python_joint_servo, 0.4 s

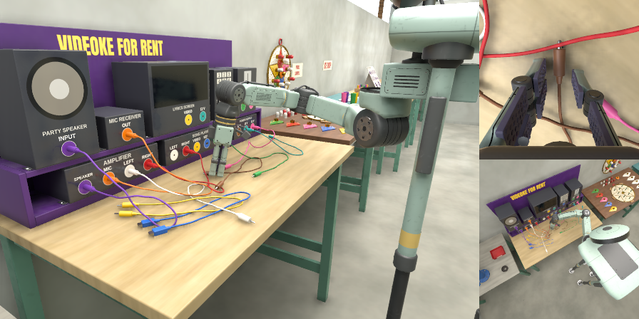R joints 39 94 -79 116 91 -90 41, 673 170 22, 15 12 -98, 60 -80 0, 30. Torso joints 561. Base. Camera 102 976 369, 49 -82 -31, -86 -52 1
arm.servo_j([0.680, 1.635, -1.384, 2.021, 1.590, -1.564, 0.712])
arm.gripper.move(0.030)
torso.move(0.561)
base.move(0.000, 0.000, 0.000)

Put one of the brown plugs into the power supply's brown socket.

arm.servo_j([0.680, 1.633, -1.385, 2.022, 1.589, -1.563, 0.712])
arm.gripper.move(0.000)
